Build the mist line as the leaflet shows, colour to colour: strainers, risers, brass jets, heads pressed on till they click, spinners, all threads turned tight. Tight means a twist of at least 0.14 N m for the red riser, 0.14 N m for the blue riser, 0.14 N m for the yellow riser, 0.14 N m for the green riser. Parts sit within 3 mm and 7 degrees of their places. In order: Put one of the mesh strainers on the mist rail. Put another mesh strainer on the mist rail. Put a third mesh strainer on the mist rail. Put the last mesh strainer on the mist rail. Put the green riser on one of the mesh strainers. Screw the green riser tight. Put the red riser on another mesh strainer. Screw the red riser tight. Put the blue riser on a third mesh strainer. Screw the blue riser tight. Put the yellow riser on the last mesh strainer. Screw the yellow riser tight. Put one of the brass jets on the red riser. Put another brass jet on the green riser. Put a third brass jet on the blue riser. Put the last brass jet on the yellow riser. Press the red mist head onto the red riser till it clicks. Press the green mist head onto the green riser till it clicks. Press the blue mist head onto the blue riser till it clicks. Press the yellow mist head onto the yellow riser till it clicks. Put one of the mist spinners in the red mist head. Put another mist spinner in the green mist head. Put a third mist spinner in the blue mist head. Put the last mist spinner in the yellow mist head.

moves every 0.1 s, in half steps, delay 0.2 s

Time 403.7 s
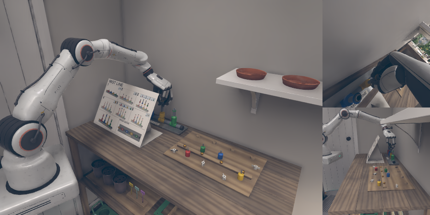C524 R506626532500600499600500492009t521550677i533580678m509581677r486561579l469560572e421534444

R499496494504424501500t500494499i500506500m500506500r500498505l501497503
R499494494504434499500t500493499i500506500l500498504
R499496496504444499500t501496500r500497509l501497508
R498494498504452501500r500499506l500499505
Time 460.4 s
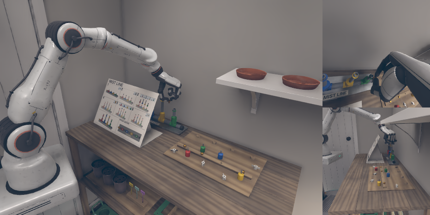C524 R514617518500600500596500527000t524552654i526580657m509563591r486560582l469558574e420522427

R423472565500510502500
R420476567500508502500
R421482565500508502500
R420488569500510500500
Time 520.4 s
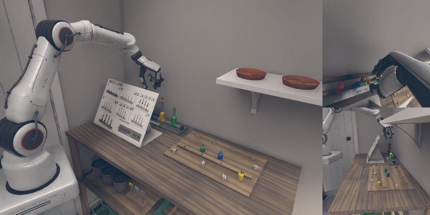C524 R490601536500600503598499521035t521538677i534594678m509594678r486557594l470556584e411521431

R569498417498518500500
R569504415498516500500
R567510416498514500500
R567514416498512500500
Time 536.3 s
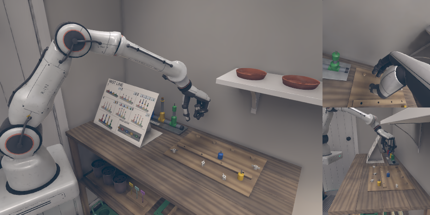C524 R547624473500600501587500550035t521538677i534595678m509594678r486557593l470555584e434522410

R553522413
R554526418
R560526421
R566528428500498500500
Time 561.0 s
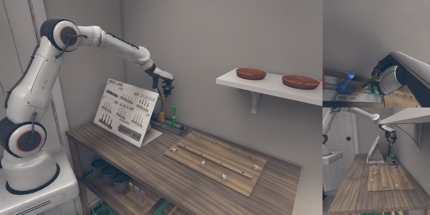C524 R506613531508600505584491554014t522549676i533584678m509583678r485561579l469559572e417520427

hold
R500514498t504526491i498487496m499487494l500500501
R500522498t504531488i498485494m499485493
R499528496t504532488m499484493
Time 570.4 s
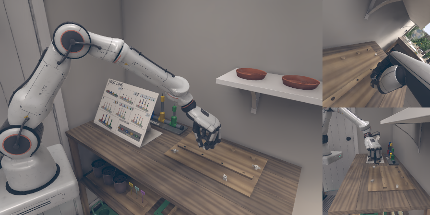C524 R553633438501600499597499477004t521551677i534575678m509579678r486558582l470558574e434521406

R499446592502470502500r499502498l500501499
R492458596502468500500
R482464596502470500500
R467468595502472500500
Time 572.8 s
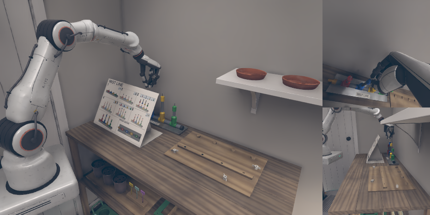C524 R483601547501600499579500562004t521551677i534575678m509579678r485560580l469559572e412521431

R467538528502494500500
R488534508
R500516498
hold
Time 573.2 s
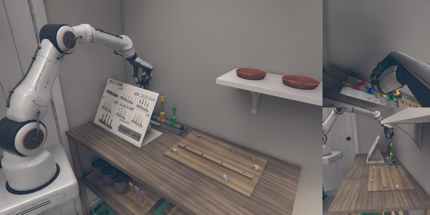C524 R473608557501600499574500567004t521551677i534575678m509579678r485560580l469559572e410525438

hold
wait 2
R498498498
hold
hold
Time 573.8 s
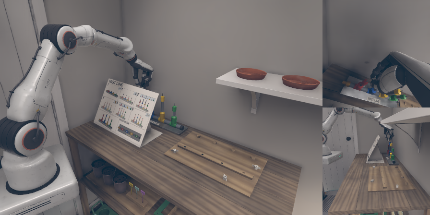C524 R473609557500600500574500567004t521551677i534575678m509579678r485560580l469559572e410525438

hold
hold
hold
R501496494
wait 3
R495516505500508500500
R489532512500514500500
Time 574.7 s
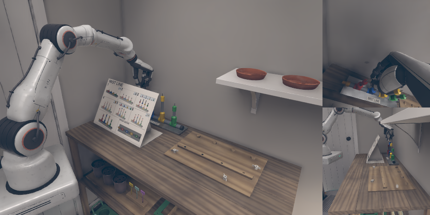C524 R473608557500600500574500567004t521551677i534575678m509579678r485560580l469559572e410524438

R489536512500512500500
R492526507500506498500
R498520502
R498518498500502500500
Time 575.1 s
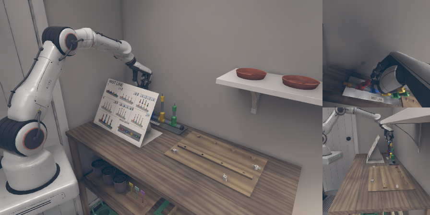C524 R471615560500600500579500561004t521551677i534575678m509579678r485560580l469559572e409527442

R501520496
R501520496
R501510496t500507498i500498499r500501500
hold
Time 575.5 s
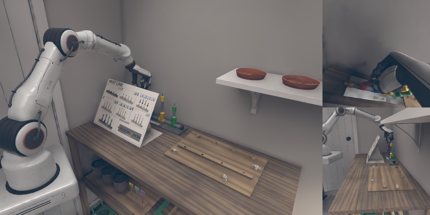C524 R471619560500600499580500560004t521551677i534575678m509579678r485560580l469559572e410528443

Rt500508498
hold
Rt500506499m499497499
Rt500502500i500499500m500499500
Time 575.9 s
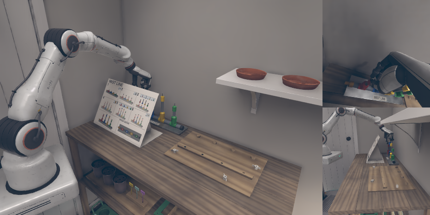C524 R471620560500600499580500560004t521551677i534575678m509579678r486561580l469559572e410528443

Rt500499500i500501500m500501500
Ri500502500m500501500
Rt500498500i500503500m500502500
Rt500498500i500503500m500503500
Rt500495499i500507500m500506500r500499502l500499502
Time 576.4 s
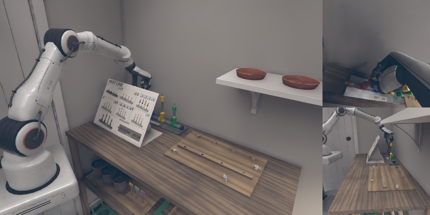C524 R471621560500600499580500560008t521549677i534577678m509580678r486561580l469559572e410528443

Rt500492499i500512500m500509500r500498506l500500504
Rt500495500r500498505l500499505
Rt500498500r500498509l501497508
R498494498t500501500
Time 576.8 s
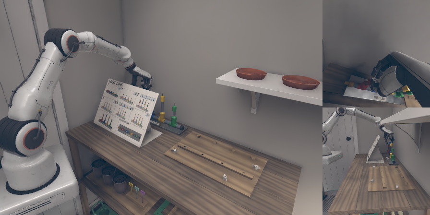C524 R471621560500600499580500560026t521542677i534588678m509589678r486559585l468559576e410528443

R502476492500498500500r500499506l501498504
R508456483500496502500i499501500r500500503l501500502
R520438463501494504500l501500502
R532432444501490506500
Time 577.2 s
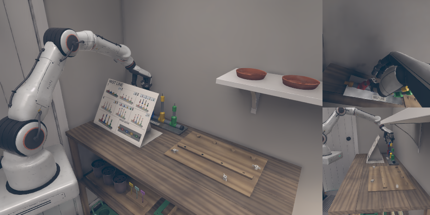C524 R472616558500600499579501561026t521543677i534590678m509590678r486557593l469556583e410527441

R544434430499486504500
R551442423501484504500
R556454422503484503500
R564462420504482501500
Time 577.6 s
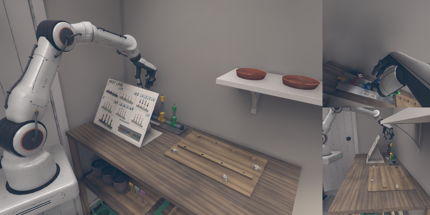C524 R479604547498600499574502568026t521543677i533590678m509590678r486557593l470556584e411521432

R569474418504482499500
R572484421505482497500
R572494421503484495500
R574502422499484494500
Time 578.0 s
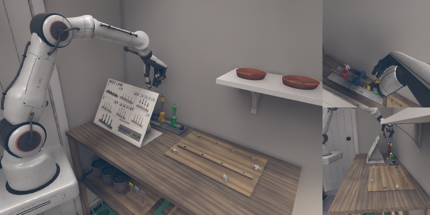C524 R495597528498600503562499578026t521543677i533590678m509590678r486557593l470556584e414515419

R573514426497484493500
R574526432496486491500
R568538429494486491500
R558544429493486492500
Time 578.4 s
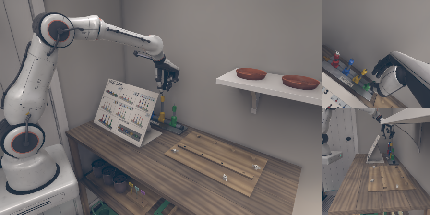C524 R510599514502600502554497584026t521543677i533590678m509590678r486557593l470556584e417515415

R545548422495484495500
R532554415497482497500
R519556410498482500500
R509554408500482502500
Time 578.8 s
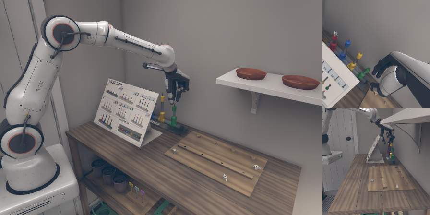C524 R523611495506600499541498591026t521543677i533590678m509590678r486557593l470556584e425517411

R503554409501480504500
R501558410501480506500
R500562414498480508500
R501564418499480506500
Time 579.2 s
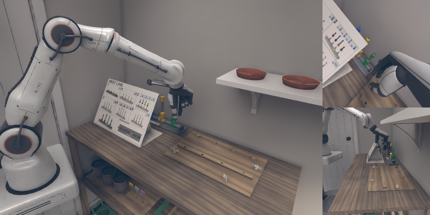C524 R524622478505600501529498596026t521543677i533590678m509590678r486557593l470556584e428517406

R503570421497478505500
R503570429497480503500
R503562449498486502500
R500546471500492502500
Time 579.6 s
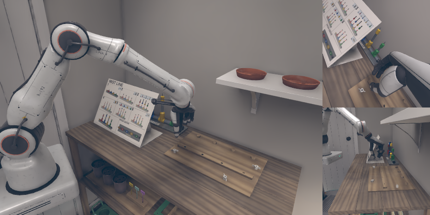C524 R524637460501600500514500599026t521543677i533590678m509590678r486557593l470556584e436521402

R501524488
hold
R498496500498500500500
hold
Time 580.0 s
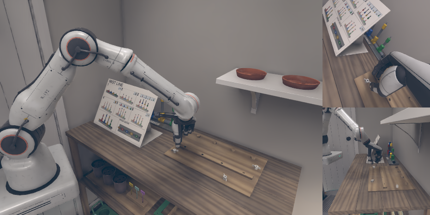C524 R525645454500600501508499600026t521543677i533590678m509590678r486557593l470556584e442525401

hold
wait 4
R498500502
hold
hold
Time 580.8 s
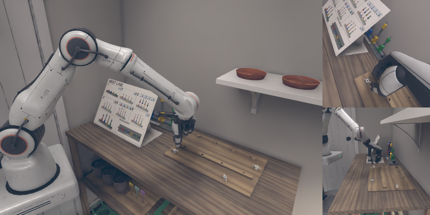C524 R524645455500600500508500600026t521543677i533590678m509590678r486557593l470556584e442525401

hold
R492514500
R485532501
R484542501
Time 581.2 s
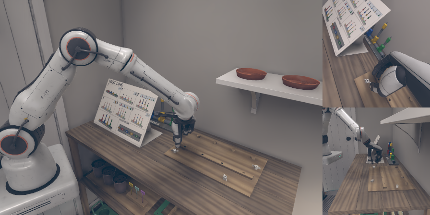C524 R524646455500600500508500600026t521543677i533590678m509590678r486557593l470556584e442525401

R487536501
R490530500
R494520499
R498510500
